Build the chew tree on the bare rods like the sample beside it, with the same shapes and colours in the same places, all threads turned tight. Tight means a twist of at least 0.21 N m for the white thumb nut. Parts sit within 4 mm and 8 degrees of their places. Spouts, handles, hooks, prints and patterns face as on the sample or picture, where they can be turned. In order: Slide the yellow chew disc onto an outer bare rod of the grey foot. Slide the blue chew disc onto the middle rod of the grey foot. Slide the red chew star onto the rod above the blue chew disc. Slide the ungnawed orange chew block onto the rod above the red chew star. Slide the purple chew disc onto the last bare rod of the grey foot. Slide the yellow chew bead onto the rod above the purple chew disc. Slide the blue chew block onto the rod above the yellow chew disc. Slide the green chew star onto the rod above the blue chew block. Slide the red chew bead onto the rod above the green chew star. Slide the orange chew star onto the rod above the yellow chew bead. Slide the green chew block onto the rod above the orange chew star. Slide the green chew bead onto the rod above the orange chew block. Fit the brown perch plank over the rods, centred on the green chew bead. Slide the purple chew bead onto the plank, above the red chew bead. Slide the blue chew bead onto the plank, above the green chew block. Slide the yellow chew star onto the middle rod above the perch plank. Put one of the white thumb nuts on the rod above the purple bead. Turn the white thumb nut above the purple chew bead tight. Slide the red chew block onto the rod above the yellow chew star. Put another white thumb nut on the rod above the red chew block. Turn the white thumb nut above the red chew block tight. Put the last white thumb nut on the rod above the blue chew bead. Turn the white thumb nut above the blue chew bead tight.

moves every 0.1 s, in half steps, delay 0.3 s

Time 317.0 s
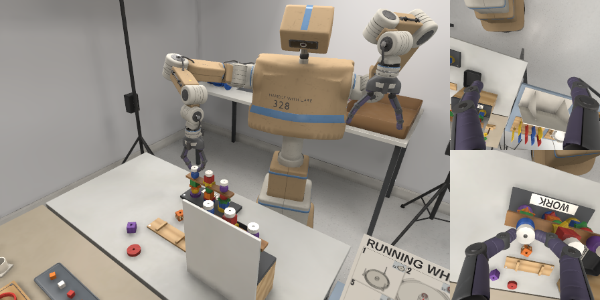C530 R471668515500600500580500440022t500481645i500519646e452579561 L617597472499600497596500472126t500575646i500426647e654534516

R502496502500616500500
R502496502500620500500
R502498502500614500500
R502498502500586500500e500502498
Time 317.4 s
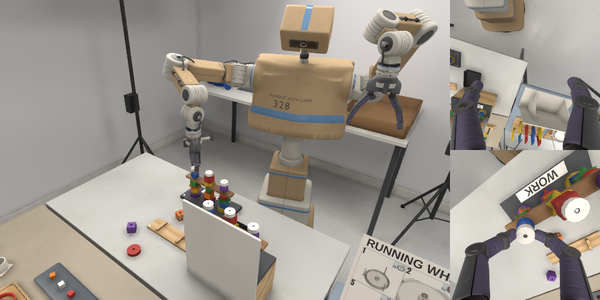C530 R472668515500600500521500402022t500481645i500519646e452579561 L617597472499600497596500472126t500575646i500426647e654534516

R502498502500560500500
R502496502500544500500
R502496502500540500500
R502498500500538500500e498516496
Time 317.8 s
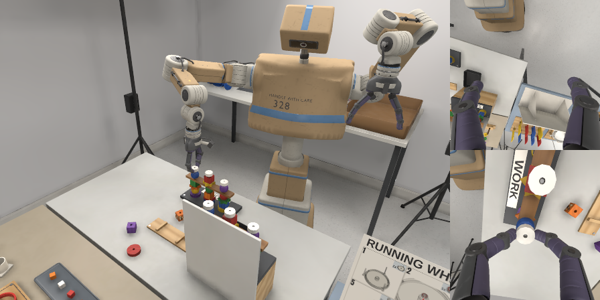C530 R472668515500600500450500414022t500481645i500519646e452580561 L617597472499600497596500472126t500575646i500426647e654534516

R500498500500532500500e494544495
R500498502500518500500
hold
hold
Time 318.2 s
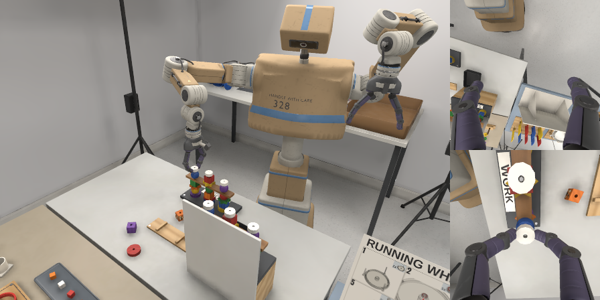C530 R472668515500600500429500430022t500481645i500519646e451584561 L617597472499600497596500472126t500575646i500426647e654534516

R500498502500500500500
R500498502500498500500t500516493i500476490
R500496502500492500500t500505498i500493498
R500496502500476502500t500499500i500501500
R502498502500438500500t500497500i500503500e506470497
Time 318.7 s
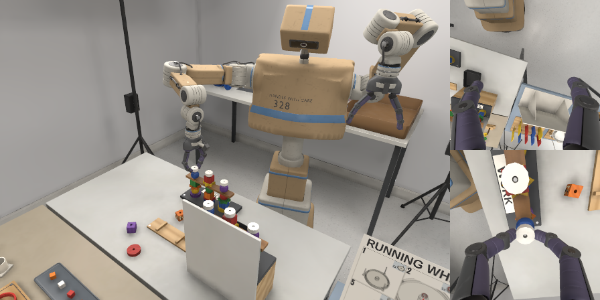C530 R472668515501600500427501432022t500481645i500519646e451586561 L618597472499600497596500472126t500575646i500426647e654534516

R502498502500404500500e511456495
R502496502498390500500t500499500
R502494500498386500500e506482497
R502496502500386500500
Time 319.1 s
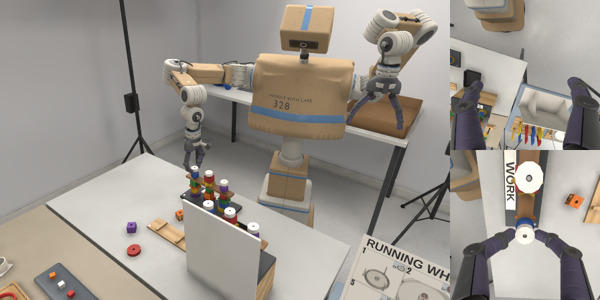C530 R471669515500600500449501414027t500478645i500521646e451584561 L617597472499600498596500472126t500575646i500426647e654534516

R502496502500384500500
R502496502500386500500t500499500i500501500
R502496502500386500500e507488495
R502496502500384500500
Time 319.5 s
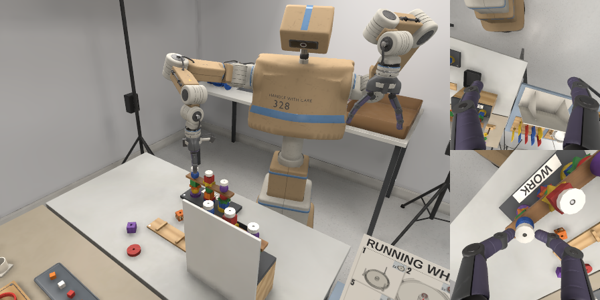C530 R471668515500600500537500407029t500477645i500522646e452579561 L617597472499600498596500472126t500575646i500426647e654534516

R504496502500384500500
R504496502500386500500t500499501i500501501
R502496500500386500500
R502496500498386500500
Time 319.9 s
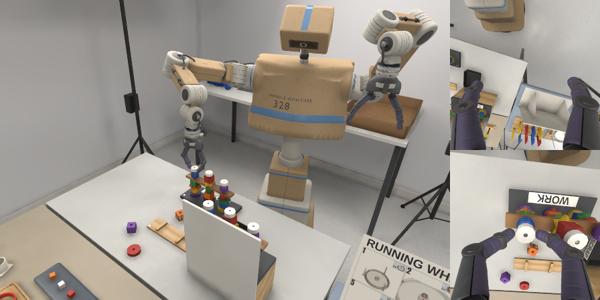C530 R471668515501600500593500463031t500476645i500523646e453577561 L617597472499600497596500472126t500575646i500426647e654534516

R502498502498386500500
R502498502500386500500
R502496502500384502500
R502496502500384502500
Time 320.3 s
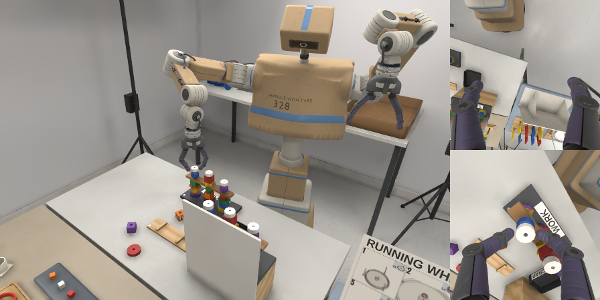C530 R471668515501600500591499541033t500475646i500524647e453576561 L617597472499600497596500472126t500575646i500426647e654534516

R502496502498386500500e500502498
R502496502500384500500e496510500
R502496502500386500500
R502496502500386500500
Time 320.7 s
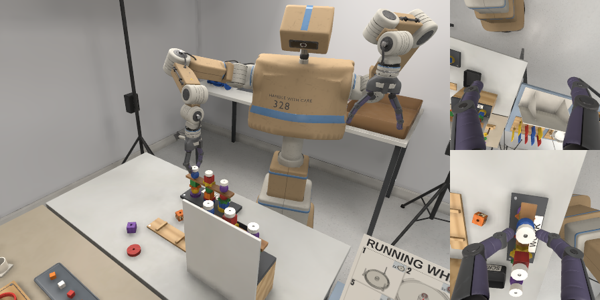C530 R471668515500600500533500595033t500475646i500524647e454575560 L617597472499600497596500472126t500575646i500426647e654534516

R504496500500384500500
R504496502500384500500
R502496502500386500500e500502498
R502496502498384500500
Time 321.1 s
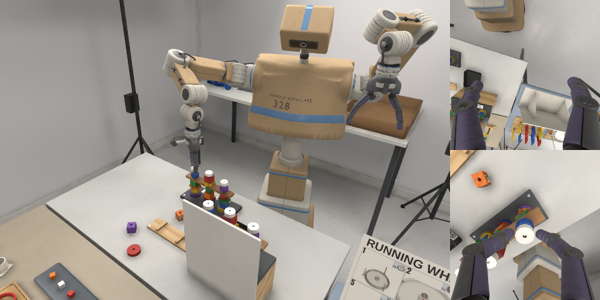C530 R471668515500600500454500589033t500475646i500524647e454575560 L617597472499600498596500472126t500575646i500426647e654534516

R502498502498384500500
R502496502500386500500
R502496502500392500500
R502496500500410500500
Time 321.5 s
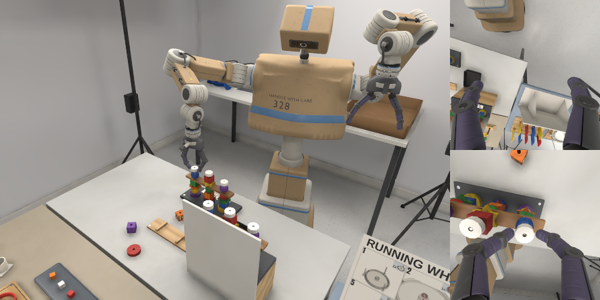C530 R471668515500600500407500537033t500475646i500524647e454575560 L617597472499600497596500472126t500575646i500426647e654534516

R502496500500430500500
R502496500500442500500e509488493
R504498502500448500500e523460488
R504498502500466500500e526458487
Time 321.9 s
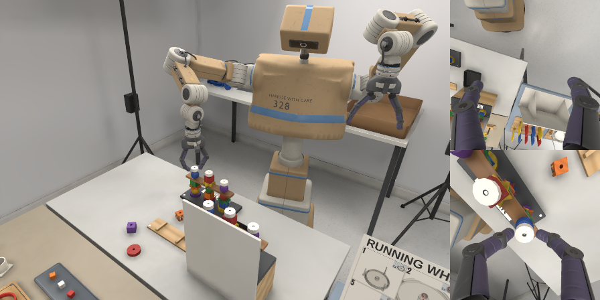C530 R471668514500600500407500464033t500475646i500524647e454573560 L617597472499600497596500472126t500575646i500426647e654534516

R502494502
R502496502
hold
hold
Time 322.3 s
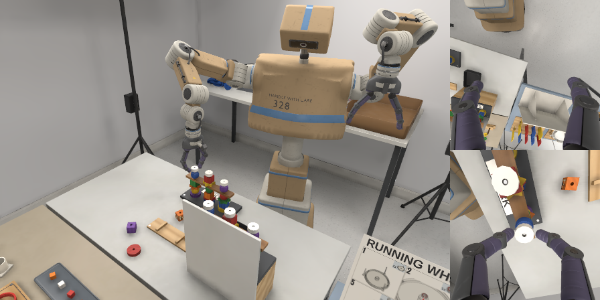C530 R471668515500600500419500442033t500475646i500524647e458567559 L617597472499600497596500472126t500575646i500426647e654534516

hold
R502498502500508500500t500506500i500495500
R502498502500522500500e494512499
R502498502500556500500t500501499i500498499e481536504
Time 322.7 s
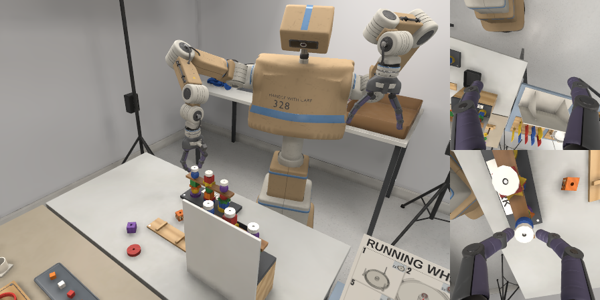C530 R471668515500600500418500442033t500475646i500524647e458567559 L617597472499600498596500472126t500575646i500426647e654534516

R502496502500590500500t500506497i500491496e475550507
R500498502500608502500t500513494i500480492
R502498502500612502500t500520492i500472487
R502496502500614502500t500525489i500467483
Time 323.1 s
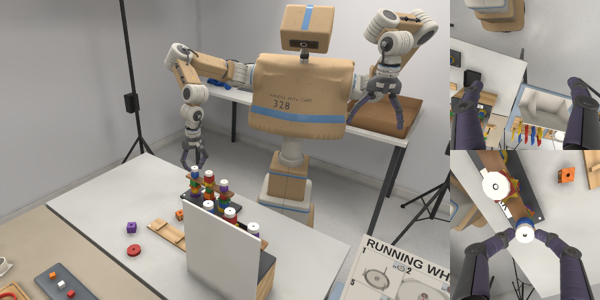C530 R471668515501600500403501475026t500478646i500521646e454573560 L617597472499600498596500472126t500575646i500426647e654534516

R502496500500614500500
R502496500500614500500t500525488i500466482
R502496500500614500500t500524489i500467483e502500496
R502496502500612500500i500468484
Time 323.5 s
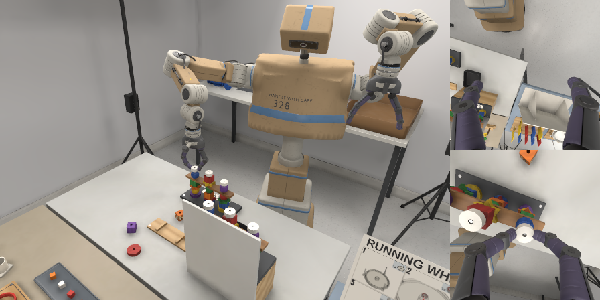C530 R471668515500600500409500542021t500480645i500518645e453576560 L617597472499600497596500472126t500575646i500426647e654534516

R502496502500614502500
R502496500500612502500t500522490i500469485
R502496500500614500500
R500496502500614500500e500506496
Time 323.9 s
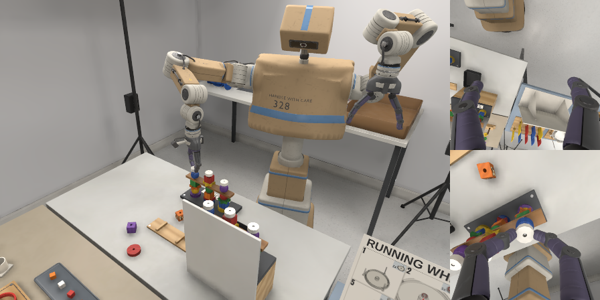C530 R471668515500600500476500597021t500481645i500518645e452578561 L617597472499600497596500472126t500575646i500426647e654534516

R502496502500616500500t500520491i500470485
R502496502500614500500i500470486e507492493
R500498502500612500500t500520492
R502496502500612500500i500471487
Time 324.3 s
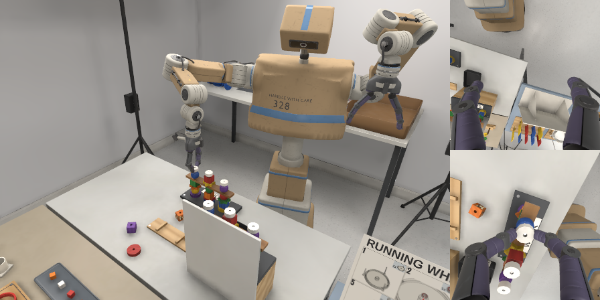C530 R471668515500600500544500590021t500481645i500519645e452579561 L617597472499600497596500472126t500575646i500426647e654534516

R502496502500612500500e503504494
R500498500500614500500e505494494
R502498502500614500500t500518493i500473488
R502498502500614500500t500517493i500474488
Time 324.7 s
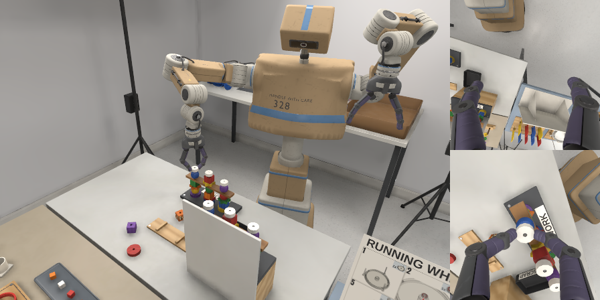C530 R471668515500600500598500522022t500481645i500519646e452579561 L617597472499600497596500472126t500575646i500426647e654534516

R502498502500612500500t500516493i500475489e503504494
R502498500500612500500t500516494i500476490
R502498500500612500500t500515494e505500492
R502498502500614500500i500477490e504490496
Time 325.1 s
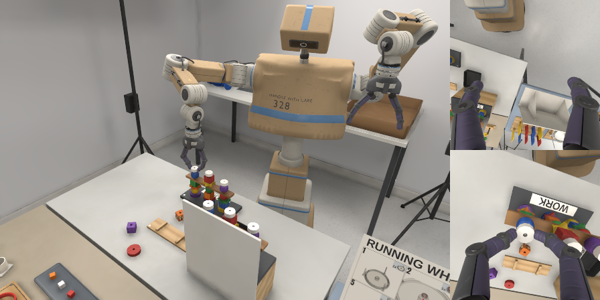C530 R471668515500600500583500445022t500481645i500519646e452580561 L617597472499600498596500472126t500575646i500426647e654534516

R500498502500612500500
R502498500500614500500
R500498502500614500500e500508496
R500498502500614500500
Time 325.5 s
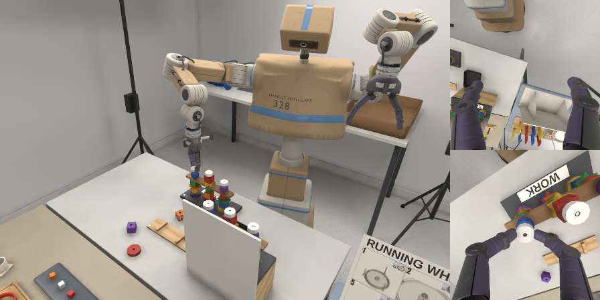C530 R471668515500600500520500402022t500481645i500519646e452579561 L617597472499600497596500472126t500575646i500426647e654534516

R502498502500608500500
R502498502500570500500
R500498502500528500500
hold
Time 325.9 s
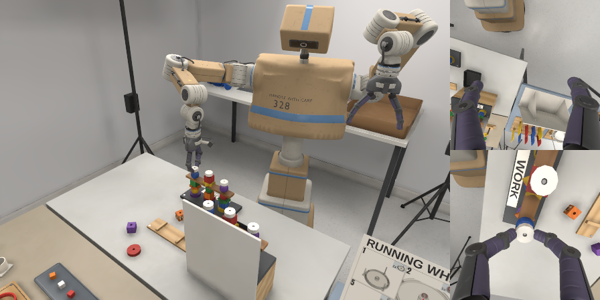C530 R471668515500600500452500412022t500480645i500519646e452580561 L617597472499600497596500472126t500575646i500426647e654534516

hold
R502498502500492500500t500513495i500482493
R502498502500478500500t500504499i500494498
R502498502500444500500t500499500i500501500e504488496
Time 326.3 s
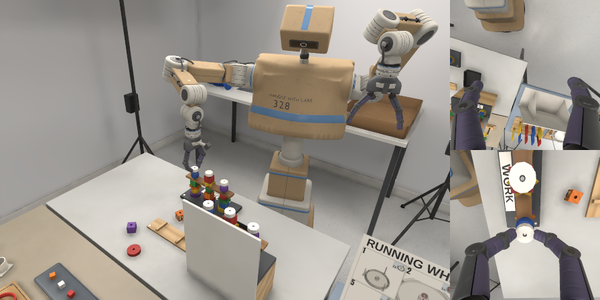C530 R471668515501600500435500424022t500480645i500519645e451581561 L617597472499600497596500472126t500575646i500426647e654534516

R502498502500408502500t500497500i500503500
R502498502500390500500
R502496502500388500500
R502496500498386500500
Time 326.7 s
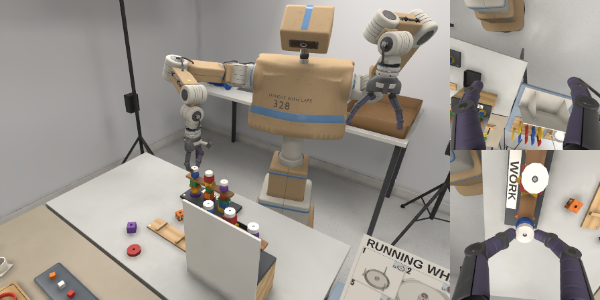C530 R471668515500600500466500406027t500478646i500521646e452579561 L617597472499600497596500472126t500575646i500426647e654534516

R502496500498384500500e507488495
R502498502500388500500t500499500i500501500
R504496502500388500500
R504498502500388500500
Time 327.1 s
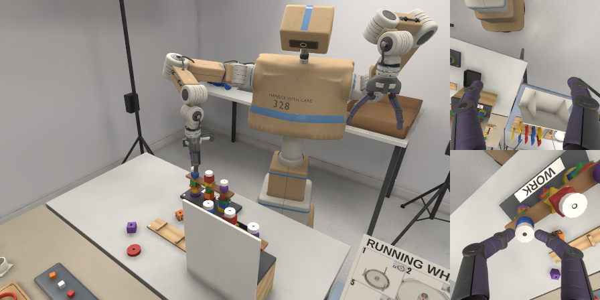C530 R471668515500600500544500410029t500477646i500522646e452578561 L617597472499600497596500472126t500575646i500426647e654534516

R502496502500386500500t500499500e509486493
R502496502500386500500i500501501
R502496502500388500500
R502498502500390500500e500504496
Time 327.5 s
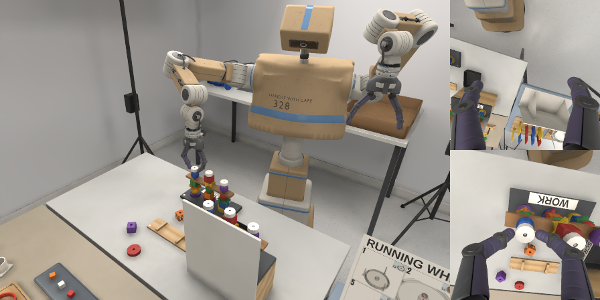C530 R471668515501600500595500469031t500476646i500523646e453576560 L617597472499600498596500472126t500575646i500426647e654534516

R502496502498388500500
R502496502498386500500
R502496502500386500500e503502494
R502498502500386502500
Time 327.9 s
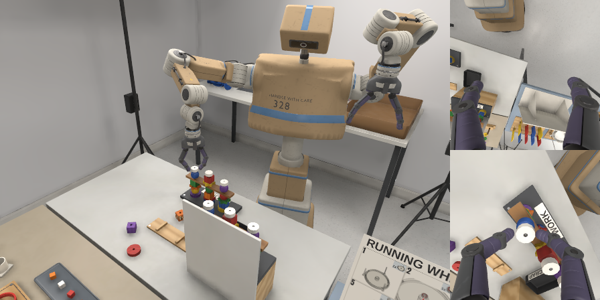C530 R471668515501600500589499546032t500475646i500524647e453575560 L617597472499600497596500472126t500575646i500426647e654534516

R502498500500388500500
R504496500498386500500
R504496502498388500500e500504498
R502496502498386500500
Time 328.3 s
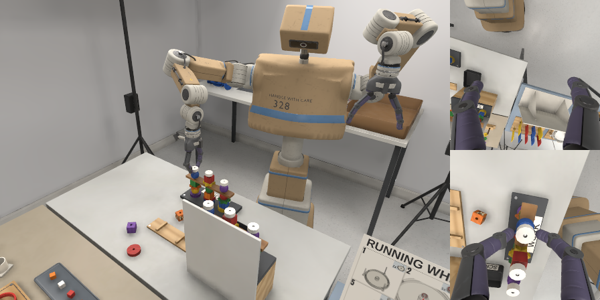C530 R471668515500600500538500592032t500475646i500524647e454575560 L617597472499600497596500472126t500575646i500426647e654534516

R502498502500386500500
R502498502500388500500
R502498502500386502500e501508494
R502496502500384500500
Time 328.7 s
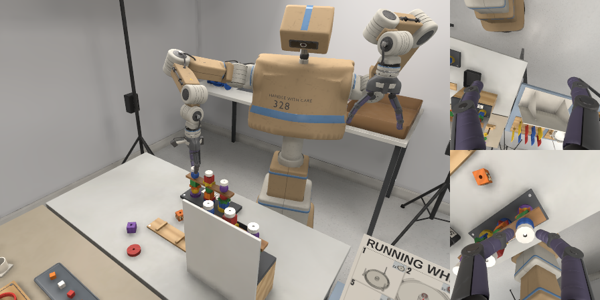C530 R471668515501600500452500588032t500475646i500524647e454575560 L617597472499600497596500472126t500575646i500426647e654534516

R502496502500388500500
R502496502498386500500
R502496502498392500500e500502498
R502496502500418500500
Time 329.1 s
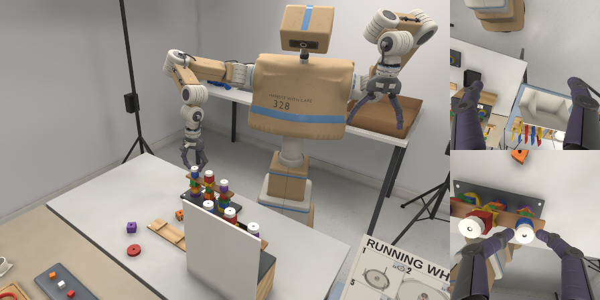C530 R471668515500600501407500536032t500475646i500524647e454576560 L617597472499600497596500472126t500575646i500426647e654534516

R502498502500444500500
R502498500500462500500
R502498502500466500500
R504496502500466500500e509488493
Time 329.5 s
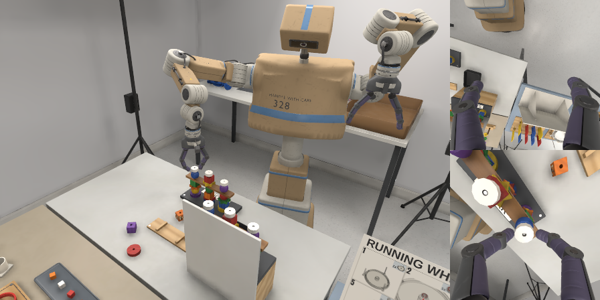C530 R471668515500600500406500467032t500475646i500524647e453575560 L617597472499600497596500472126t500575646i500426647e654534516

R508498501500466500500e532448483
R504496500500474500500e540436480
hold
hold
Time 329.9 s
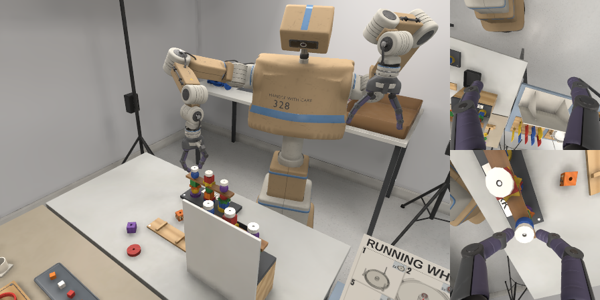C530 R472669514500600500416501445032t500475646i500524647e456571559 L617597472499600497596500472126t500575646i500426647e654534516

hold
hold
hold
hold
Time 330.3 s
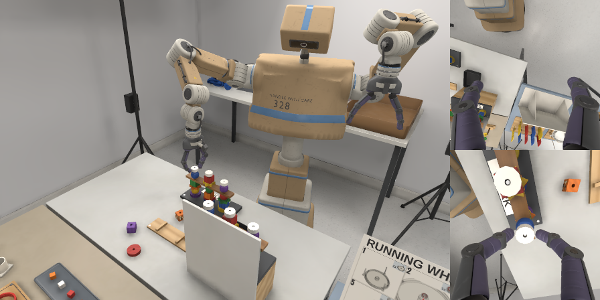C530 R472668515500600500419501441032t500475646i500524647e459566558 L617597472499600497596500472126t500575646i500426647e654534516

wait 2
R500498502500508500500t500504500i500495500
R500498502500520500500
R500498502500554500500t500504501i500495500e481534504
R502496500500590502500t500506498i500490496e469558509
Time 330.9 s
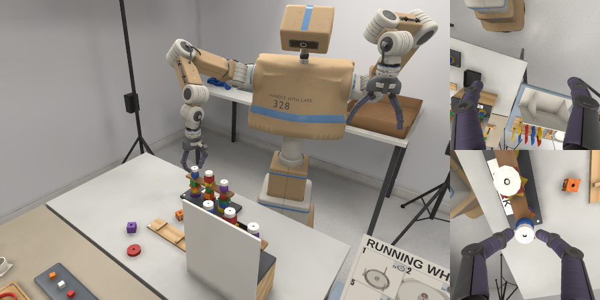C530 R471668515500600500418501442031t500476646i500523647e459566558 L617597472499600497596500472126t500575646i500426647e654534516

R500498502500610500500t500516493i500476489
R500498502500612500500t500521490i500469484
R502496502500610502500t500519492i500474488
R502494502500612502500t500522491i500472487
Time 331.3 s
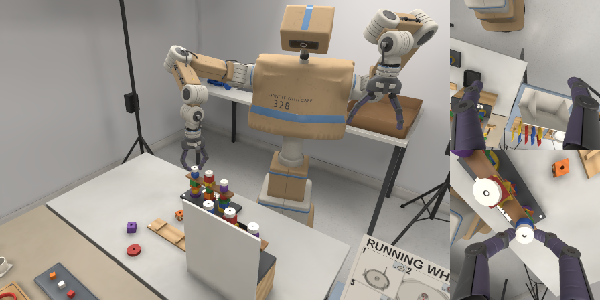C530 R471668514500600500401500483024t500479646i500519646e455572560 L617597472499600497596500472126t500575646i500426647e654534516

R502496502500612500500
R502496500500616500500t500521491
R502496500500614500500e503504494
R502496500500612500500
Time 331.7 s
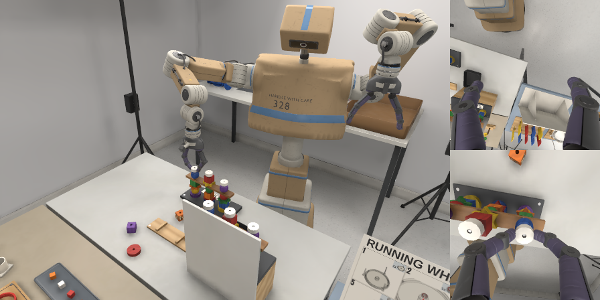C530 R471668515500600500418500558022t500480645i500518645e453576560 L617597472499600497596500472126t500575646i500426647e654534516

R502494500500612500500t500519492i500473487
R502496500500610500500
R502496500500614500500t500518493i500474488
R502494500500614500500t500517493e505494494
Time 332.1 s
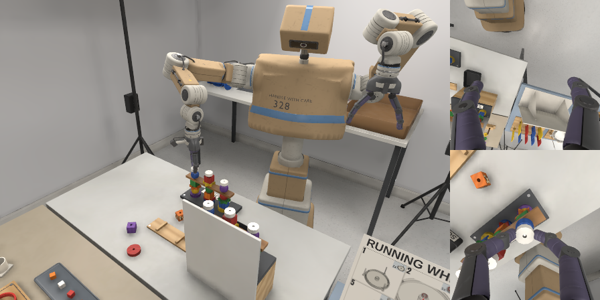C530 R471668515500600500494500600022t500480645i500518646e452579561 L617597472499600497596500472126t500575646i500426647e654534516

R500494500500616500500i500474489
R500494500500614502500
R500496500500614500500t500516494i500474489e503504494
R500496500500614500500e507490493
